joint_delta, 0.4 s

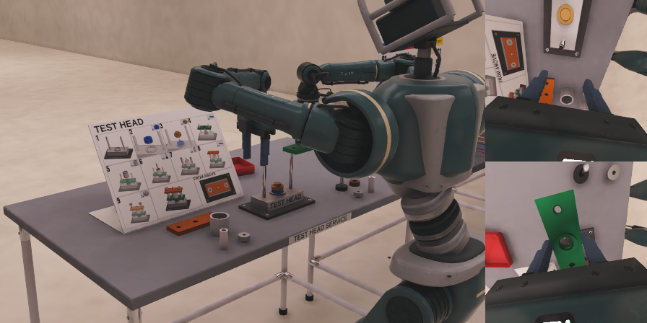R joints 99 35 -95 95 -83 89 -30, 480 -141 163, 0 0 -100, -100 0 0, 53. L joints 108 33 -104 103 104 -83 -28, 441 110 172, 0 0 -100, -100 10 0, 65. Torso joints 376. Base. Camera -645 1149 628, 71 -64 -30, -67 -74 0

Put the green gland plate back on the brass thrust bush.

R520372523460530516590490 L485666460580445513453500 T501 B500500500
